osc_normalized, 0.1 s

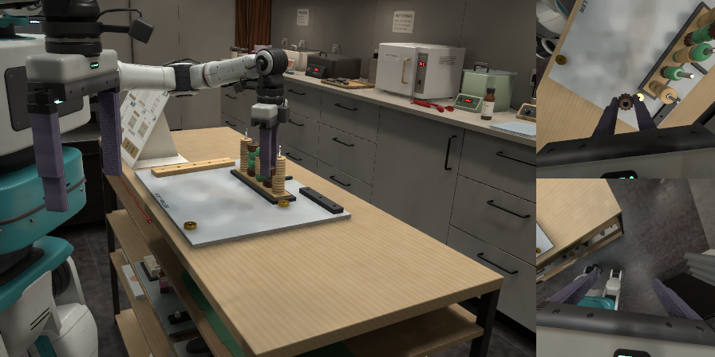R 318 -194 274, 0 0 -100, 0 -100 0, 128. L 457 385 124, 0 0 -100, 17 99 0, 34. Base. Camera 655 -749 493, -16 93 -32, 98 18 3

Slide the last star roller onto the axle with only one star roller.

[0.000, 0.000, 0.000, 0.000, 0.000, 0.000, -1.00, -0.012, 0.086, 0.112, -0.003, -0.003, 0.019, 1.00, 0.000, 0.000, 0.000]
